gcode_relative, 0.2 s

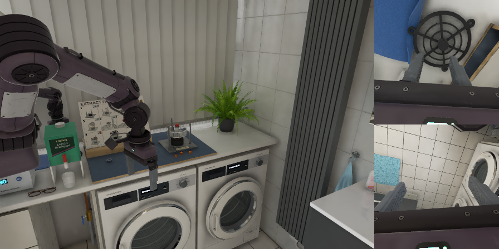R 366 -340 315, 0 0 -100, -9 100 0, 110. L 339 639 132, 1 1 -100, 99 10 2, 46. Base. Camera 55 -948 739, 59 73 -34, 78 -63 0

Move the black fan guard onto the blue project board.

T1 G91 G1 X-0.4 Y-0.2 Z0.1
T2 G91 G1 X8.5 Y-2.5 Z-20.5 A0.0 B0.5 C0.0 S46.3
